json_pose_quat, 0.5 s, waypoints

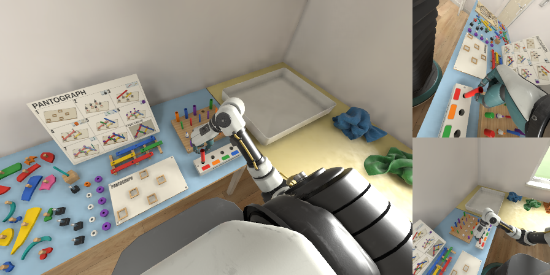R 363 -190 133, 0 0 -100, 27 96 0, 5, tips 15 32 124, 15 60 126, 6 44 67, -9 41 60, -21 40 54. Base. Head -29 54. Camera 68 -39 702, 50 -28 -82, -48 -88 1
{"arm": {"position": [0.363, -0.190, 0.133], "rotation": [0.000, 0.135, 0.991, -0.002], "gripper": 0.005, "thumb": [0.015, 0.032, 0.124], "index": [0.015, 0.060, 0.126], "middle": [0.006, 0.044, 0.067], "ring": [-0.009, 0.041, 0.060], "little": [-0.021, 0.040, 0.054]}, "base": [0.000, 0.000, 0.000], "head": [-0.503, 0.934]}

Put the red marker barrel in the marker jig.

{"arm": {"position": [0.363, -0.188, 0.127], "rotation": [-0.001, 0.134, 0.991, -0.001], "gripper": 0.000, "thumb": [0.016, 0.040, 0.123], "index": [0.016, 0.053, 0.124], "ring": [-0.010, 0.041, 0.059]}, "head": [-0.503, 0.932]}
